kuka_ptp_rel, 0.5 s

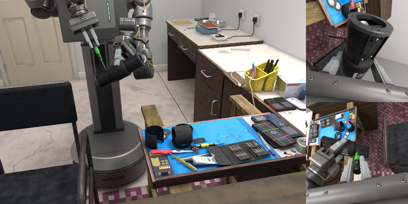R joints 138 6 -126 120 -33 -7 -167, 515 0 323, 48 33 -81, 24 -94 -24, 16. L joints 28 -3 -22 126 12 -104 -110, 571 99 234, 72 -24 -65, 50 -46 73, 69. Torso joints 663. Camera 1620 47 611, -88 15 -46, 18 98 -3

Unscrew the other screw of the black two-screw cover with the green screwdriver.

R: PTP_REL {A1 0.99, A2 0.36, A3 0.74, A4 0.76, A5 -0.96, A6 0.65, A7 12.59}
R: GRIP(0.0)
L: PTP_REL {A1 -0.03, A2 -0.05, A3 0.09, A4 0.01, A5 0.03, A6 0.00, A7 -0.13}
L: GRIP(50.3)
